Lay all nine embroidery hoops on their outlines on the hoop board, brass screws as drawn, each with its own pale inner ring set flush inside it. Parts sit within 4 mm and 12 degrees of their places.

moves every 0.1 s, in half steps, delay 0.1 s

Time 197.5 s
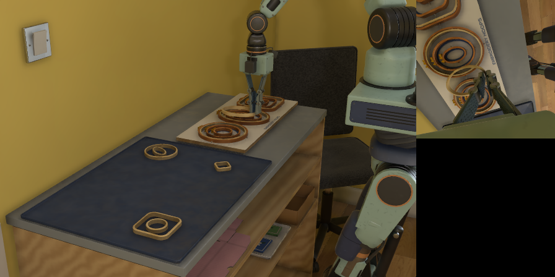C522 R541652692501600498584498446006e600518683

R513516574502516499500
R512522553502512499500
R507524529
R501520515500504500500
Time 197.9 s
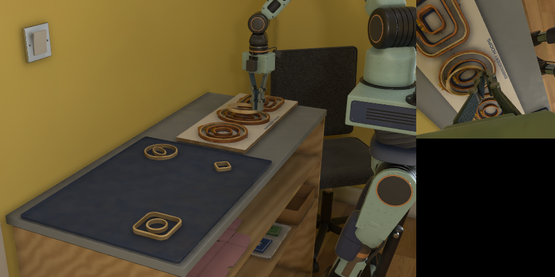C522 R543656704502600498579497438006e601523687

R500510506
hold
hold
hold
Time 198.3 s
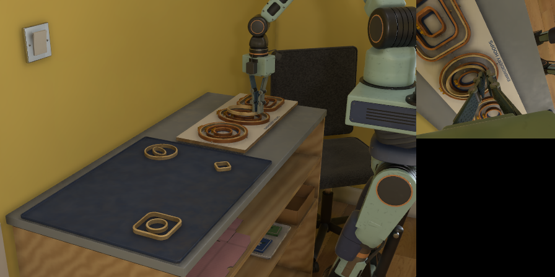C522 R543657705502600498578497437006e601524688

hold
R501506497500496500500
R501512497502494499500
R500514500
R500512500
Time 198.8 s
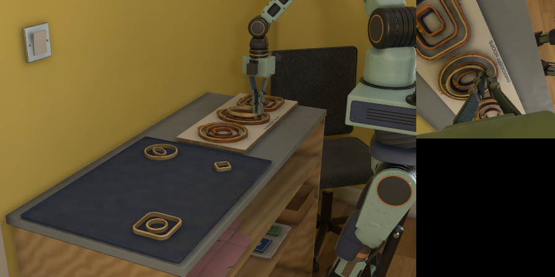C522 R544659705502600498580497440006e600525688

R500510500
R500508500
hold
R500502500
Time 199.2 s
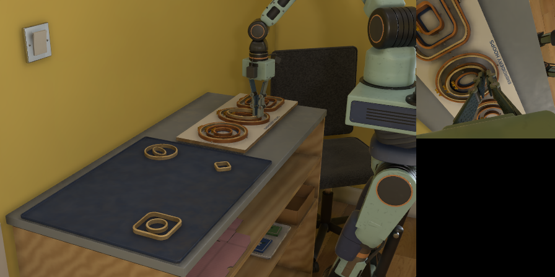C522 R544661705502600498580497439006e599526688

R500502500
R500502500498500501510
R500500500500500500507
R501500502500500500500
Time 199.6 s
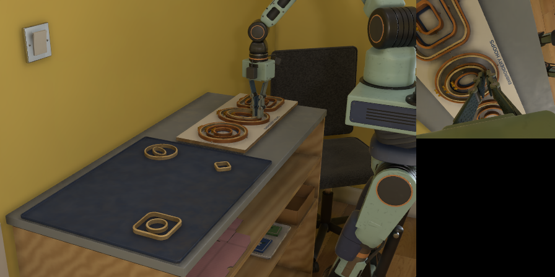C522 R544661705502600498580497439008e599527689

R500500500
hold
hold
R500486500
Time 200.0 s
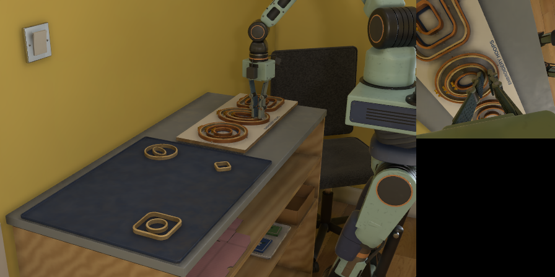C522 R544661705502600498580497440014e599527689

R497472497
R480460480500496500500
R461458459500490500500
R439468442500484500500e469488482
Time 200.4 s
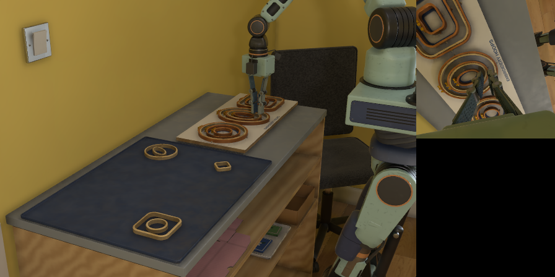C522 R541655702502600498581498441014e599522685

R426482430500482500500e455500483
R421494423500480500500
R421498421501480502500
R421500421501480502500
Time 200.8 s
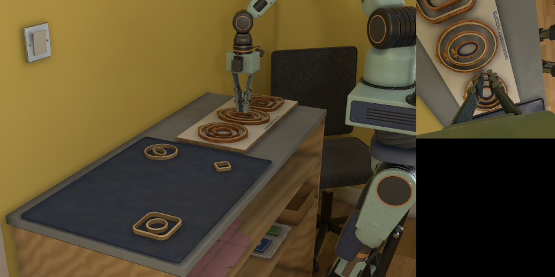C522 R525652687502600499588498453014e587522681

R421500423499480503500
R421500421499480503500
R421500421501480502500
R420500419501480502500e438528472
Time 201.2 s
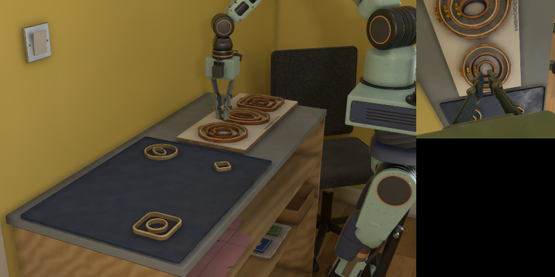C522 R508651670501600499594499467014e574526675

R419500422501480502500
R422502425501480502500
R421504423501480502500
R427510427501482502500
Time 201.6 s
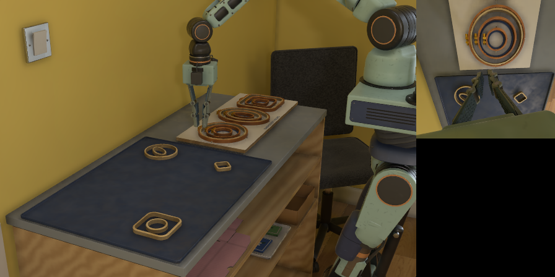C522 R491652653501600499598499482014e560533667

R435520437501484502500
R452530452499488503500
R466538468499492503500
R484534485
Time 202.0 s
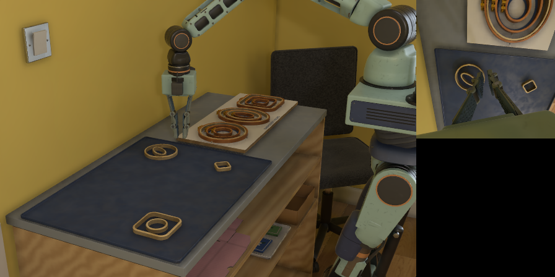C522 R479657640501600499600499492014e551542660

R493524494501498502500
R498512501
hold
hold
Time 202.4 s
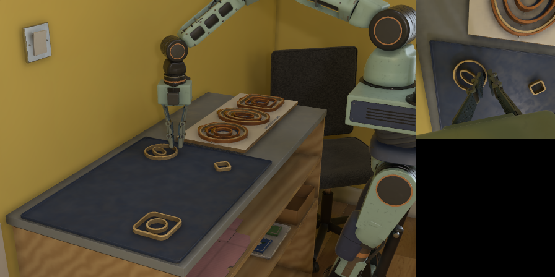C522 R477661639500600500600500494014e549544659

hold
hold
R500506500
R499514498e497514503
R501520497
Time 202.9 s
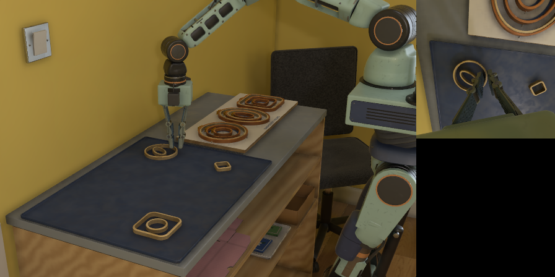C522 R477663639500600500600500494014e549545660

R502518499
R500512500
R498508501
hold
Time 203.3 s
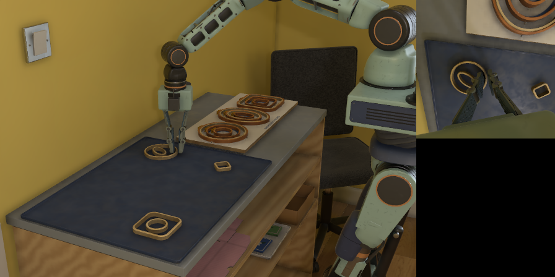C522 R477666639500600500600500493014e548547660

hold
R500500500500500500486
hold
hold
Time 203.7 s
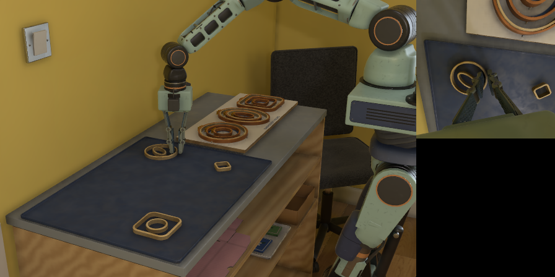C522 R477666639500600500600500493006e548547660

hold
hold
hold
R500488500
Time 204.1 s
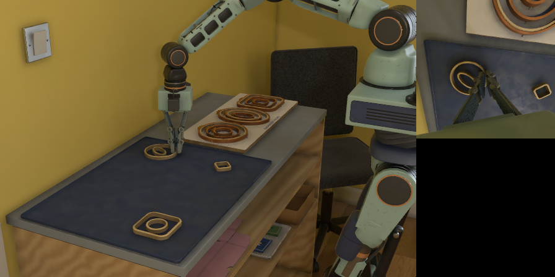C522 R477666639500600500600500493005e548547660

R503472501
R513452506500504500500
R527440515499510498500
R551446534499518498500
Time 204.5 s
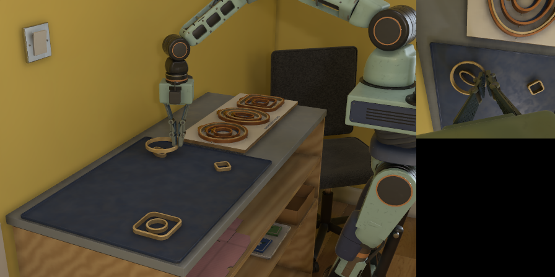C522 R480657640500600500599500490005e552539661

R576466548497526497500
R590482558497530497500e565448542
R595492558499530496500e564456538
R594498556499530496500
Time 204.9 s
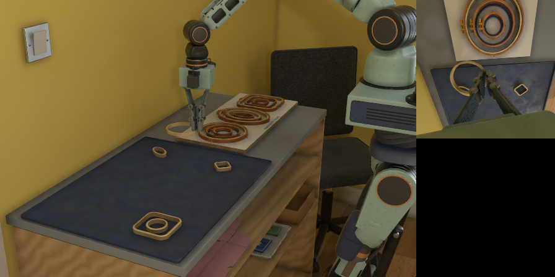C522 R498652652500600499595499470005e566527669

R590502556499530496500
R585506555499528496500
R576510548500526496500
R561516537501520497500
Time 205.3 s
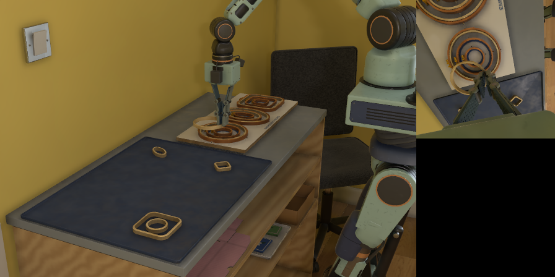C522 R516653663502600498587497450005e577521673

R544522526499514498500
R527524515499510498500
R512520508
R503512503
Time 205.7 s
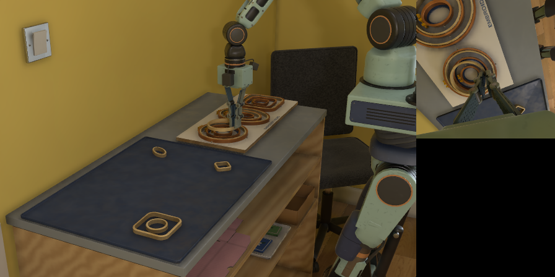C522 R523657667502600497583496444005e579521675

R500504500
hold
hold
hold
R500504500
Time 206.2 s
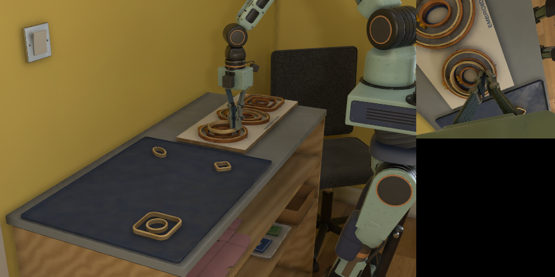C522 R523658667503600498583497444005e579521675

R499510498503500501500
R499514498
R499512498
R500510500
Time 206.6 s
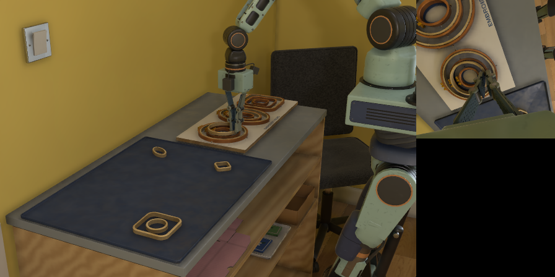C522 R523660667502600499583498444005e577522674

R500508500
R500506500
R500504500
hold
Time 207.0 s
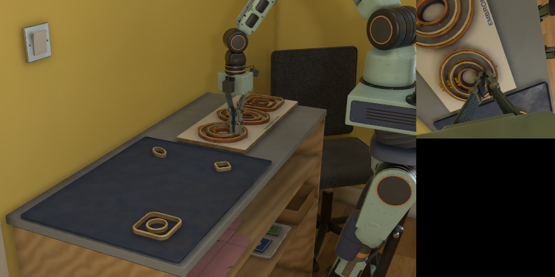C522 R523662667502600499583498444005e576523674

R500500500500500500510
R500500500500500500507
hold
hold
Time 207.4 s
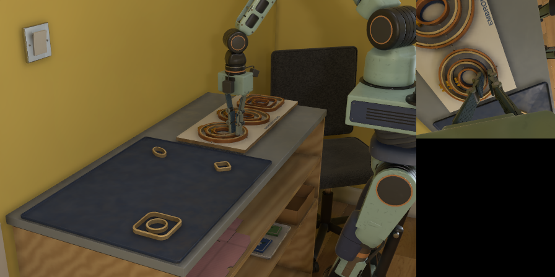C522 R523662667502600499583498444013e576523674

hold
hold
R500490500
R500480500
R500478500e517490504
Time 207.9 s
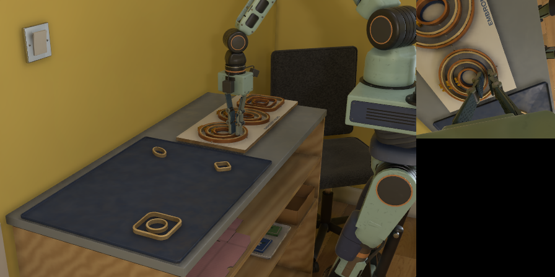C522 R523660667502600499583498444013e577522674

R500482500e513494506
Re507496502
hold
hold
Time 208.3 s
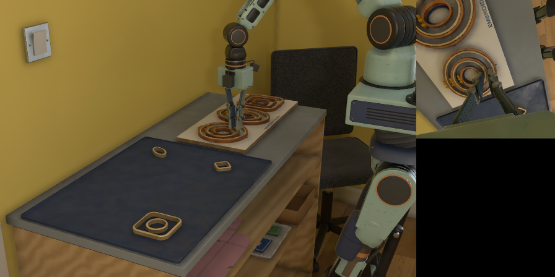C522 R523657667502600499583498444013e579521675

hold
hold
R500486500
R498474494
R490474469500494500500
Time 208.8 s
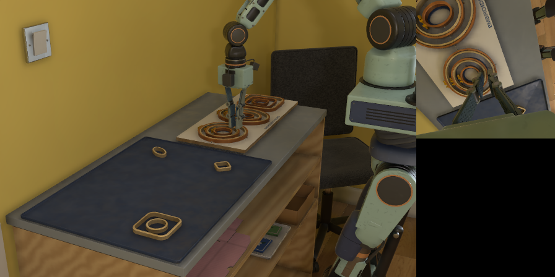C522 R523655667502600499583498444013e580519674

R482480441500486500506
R475488418500482500500
R472494404500480500500
R470498398498480501500
